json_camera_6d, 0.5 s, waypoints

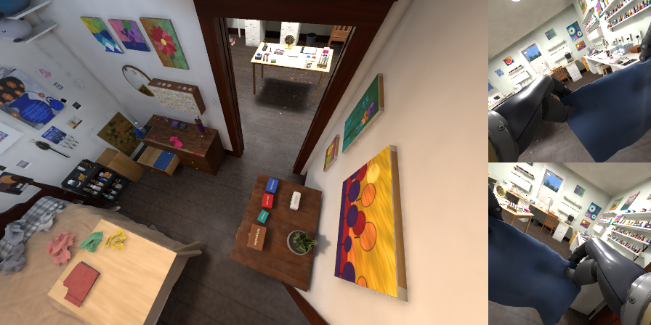R 1870 -419 1702, 4 -10 99, 23 -97 -10, 3, tips 14 42 122, 18 61 126, 4 59 125, -12 54 122, -28 55 109. L 1691 -467 1744, 43 0 90, -23 97 10, 2, tips 19 -43 123, 24 -61 126, 5 -58 126, -13 -53 122, -27 -54 109. Base. Camera 1782, -8 -47 -88
{"right": {"position": [1.870, -0.419, 1.702], "rotation": [-0.973, -0.230, 0.012, 0.228, -0.968, -0.104], "gripper": 0.003, "thumb": [0.014, 0.042, 0.122], "index": [0.018, 0.061, 0.126], "middle": [0.004, 0.059, 0.125], "ring": [-0.012, 0.054, 0.122], "little": [-0.028, 0.055, 0.109]}, "left": {"position": [1.691, -0.467, 1.744], "rotation": [0.875, 0.249, -0.415, -0.227, 0.968, 0.104], "gripper": 0.002, "thumb": [0.019, -0.043, 0.123], "index": [0.024, -0.061, 0.126], "middle": [0.005, -0.058, 0.126], "ring": [-0.013, -0.053, 0.122], "little": [-0.027, -0.054, 0.109]}, "base": [0.000, 0.000, 0.000]}

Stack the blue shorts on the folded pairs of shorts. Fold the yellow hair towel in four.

{"right": {"position": [1.870, -0.418, 1.699], "rotation": [-0.973, -0.231, 0.011, 0.229, -0.968, -0.107], "gripper": 0.000, "thumb": [0.020, 0.072, 0.106], "index": [0.020, 0.036, 0.116], "middle": [0.005, 0.050, 0.121], "ring": [-0.012, 0.053, 0.121], "little": [-0.028, 0.055, 0.109]}, "left": {"position": [1.690, -0.465, 1.741], "rotation": [0.875, 0.249, -0.415, -0.226, 0.968, 0.105], "gripper": 0.000, "thumb": [0.020, -0.073, 0.106], "index": [0.020, -0.039, 0.117], "middle": [0.005, -0.047, 0.121], "ring": [-0.013, -0.052, 0.121], "little": [-0.027, -0.054, 0.109]}, "base": [0.015, 0.001, 0.001]}
